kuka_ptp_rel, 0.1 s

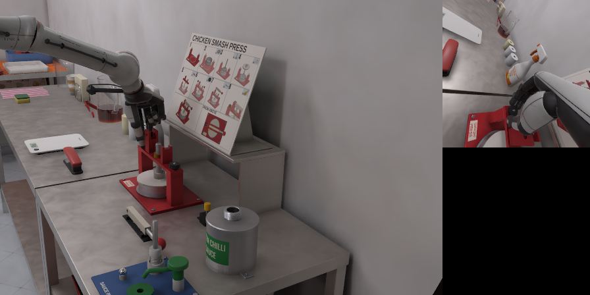R joints -16 21 91 21 42 -74, 691 266 144, 15 -6 -99, 56 83 4, 26, tips 21 39 177, 34 86 179, 9 86 179, -14 57 93, -30 55 84. Torso joints 409. Base. Camera 186 -1100 615, 47 82 -33, 87 -49 2

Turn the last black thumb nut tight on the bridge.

PTP_REL {A1 0.07, A2 0.05, A3 -0.08, A4 0.01, A5 0.07, A6 -0.08}
GRIP(8.0)
SET_thumb({thumb_x 1.0, thumb_y 11.8, thumb_z -3.0})
SET_index({index_x -0.8, index_y -5.8, index_z -1.7})
SET_middle({middle_x 0.0, middle_y -5.1, middle_z -2.2})
SET_ring({ring_x 0.1, ring_y -0.2, ring_z -2.7})
SET_little({little_x -0.5, little_y 1.0, little_z -2.9})
